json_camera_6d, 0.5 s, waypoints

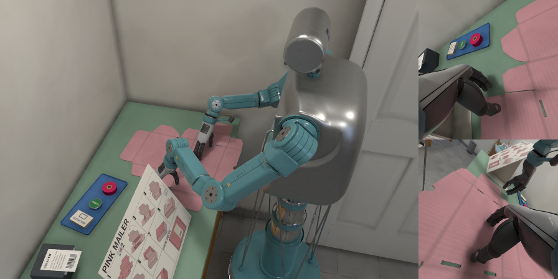R -21 52 1773, -2 73 68, -53 57 -63, 81, tips 15 -2 124, 21 94 126, 5 92 124. L -160 183 1586, 29 65 70, 93 -37 -4, 45, tips 15 -17 125, 21 -77 126, 4 -77 125. Base. Camera 2085, 1 -73 -68
{"right": {"position": [-0.021, 0.052, 1.773], "rotation": [0.848, 0.375, -0.375, -0.530, 0.568, -0.630], "gripper": 0.081, "thumb": [0.015, -0.002, 0.124], "index": [0.021, 0.094, 0.126], "middle": [0.005, 0.092, 0.124]}, "left": {"position": [-0.160, 0.183, 1.586], "rotation": [-0.230, -0.667, 0.709, 0.929, -0.368, -0.044], "gripper": 0.045, "thumb": [0.015, -0.017, 0.125], "index": [0.021, -0.077, 0.126], "middle": [0.004, -0.077, 0.125]}, "base": [0.000, 0.000, 0.000]}

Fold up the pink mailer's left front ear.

{"right": {"position": [-0.018, 0.059, 1.782], "rotation": [0.847, 0.372, -0.381, -0.532, 0.576, -0.621], "gripper": 0.080, "thumb": [0.015, 0.002, 0.125], "index": [0.021, 0.095, 0.126], "middle": [0.003, 0.098, 0.126]}, "left": {"position": [-0.162, 0.183, 1.587], "rotation": [-0.230, -0.666, 0.709, 0.929, -0.368, -0.044], "gripper": 0.045, "thumb": [0.015, -0.016, 0.125], "index": [0.021, -0.077, 0.126], "middle": [0.004, -0.077, 0.125]}, "base": [0.000, 0.000, 0.000]}
